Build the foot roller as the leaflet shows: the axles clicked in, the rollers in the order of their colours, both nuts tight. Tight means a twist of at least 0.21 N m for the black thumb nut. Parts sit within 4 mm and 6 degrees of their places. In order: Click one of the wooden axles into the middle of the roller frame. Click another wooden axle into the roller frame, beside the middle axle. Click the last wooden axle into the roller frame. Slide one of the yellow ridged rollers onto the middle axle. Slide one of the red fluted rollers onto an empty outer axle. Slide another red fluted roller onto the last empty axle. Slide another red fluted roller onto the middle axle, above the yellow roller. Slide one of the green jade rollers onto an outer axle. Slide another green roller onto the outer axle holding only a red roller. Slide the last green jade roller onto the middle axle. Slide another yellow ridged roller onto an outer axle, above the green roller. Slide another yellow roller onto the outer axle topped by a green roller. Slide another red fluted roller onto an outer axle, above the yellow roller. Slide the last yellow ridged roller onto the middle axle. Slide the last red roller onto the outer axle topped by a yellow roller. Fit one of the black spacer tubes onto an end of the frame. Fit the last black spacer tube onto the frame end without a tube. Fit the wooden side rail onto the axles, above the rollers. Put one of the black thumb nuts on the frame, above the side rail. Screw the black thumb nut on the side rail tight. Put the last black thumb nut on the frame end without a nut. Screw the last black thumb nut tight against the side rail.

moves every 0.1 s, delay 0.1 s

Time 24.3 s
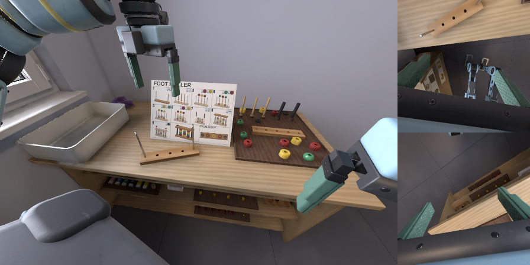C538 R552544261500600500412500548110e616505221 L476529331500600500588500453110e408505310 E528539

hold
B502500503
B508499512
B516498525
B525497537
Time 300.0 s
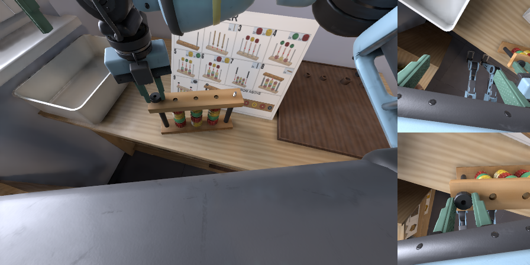C562 R474566311500600500598500518028e550504300 L421527314501600492599500511110e381503260 E494563

R500502501500555500500
R500502501500556499500
R501502501500556499500
R501502501500554499500
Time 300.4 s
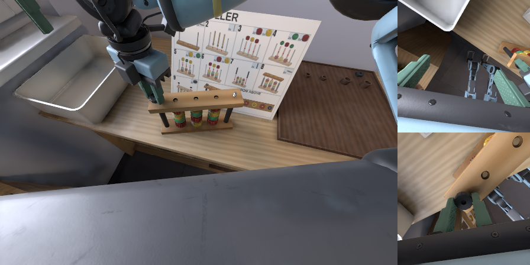C562 R473566311500600500580500440028e549499298 L421527314501600492599500511110e381504260 E494563

R501502501499546499500
R501502500499536499500
R501502500499520499500
R501502500500507499500
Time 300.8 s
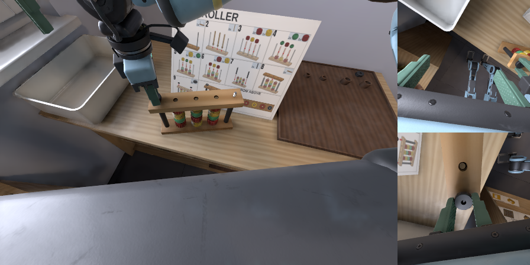C562 R473566312500600500523500403028e548495296 L421527314501600492599500511110e381504260 E494563

hold
hold
R500500500500500500500
hold
hold
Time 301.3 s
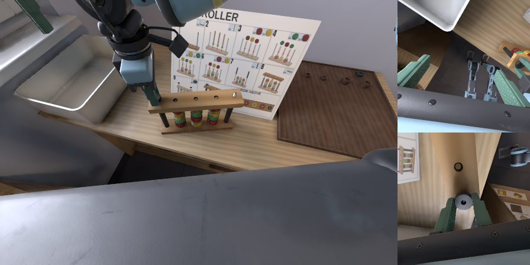C562 R473566311499600501516501401028e548494295 L421527314501600492599500511110e381504260 E494563

hold
R501501500499485500510
R501502500499470500500
R501501501500457500500
R500500500500448500500
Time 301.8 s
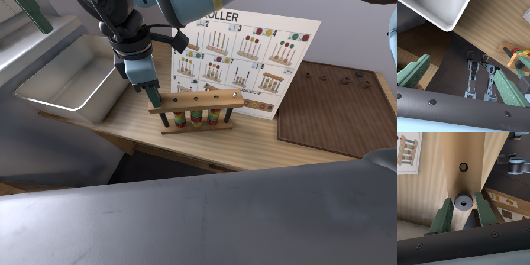C562 R474566311500600500537500407038e548496297 L421527314501600492599500511110e381504260 E494563

R500500500500445501500
R500500500500445501500
R500500500501444500500
R499500500501444500500e501508503
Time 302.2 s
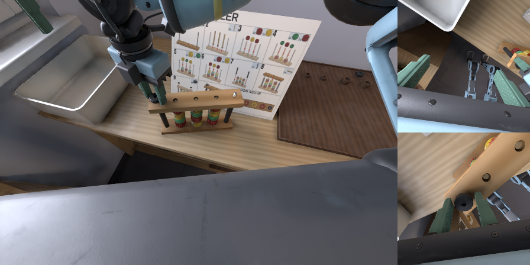C562 R474566311500600499592500461038e550502300 L421527314501600492599500511110e381504260 E494563

R500500500500445501500
R500500500500444501500
R500500500500444500500
R500500500500444500500
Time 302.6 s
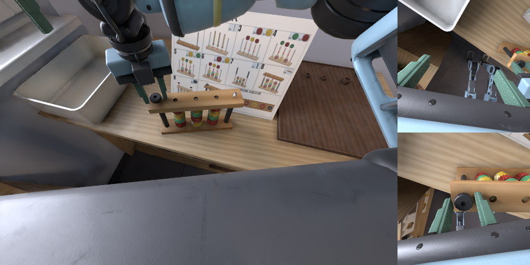C562 R474566311500600500590500543038e551506301 L421527314501600492599500511110e381504260 E494563

R500500500500444501500e501508503
R500500500501444501500
R500500500501444501500
R500500500500445500500
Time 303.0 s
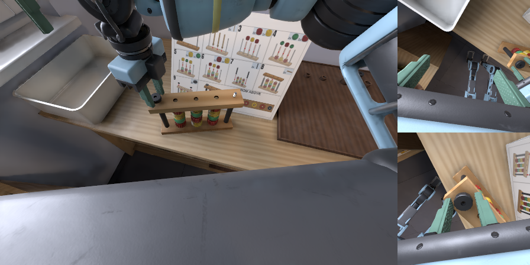C562 R474566311500600500529500596038e551510303 L421527314501600492599500511110e381504260 E494563

R500500500500445500500
R499500500500444500500e500506501
R500500500500444500500
R500500500500444500500
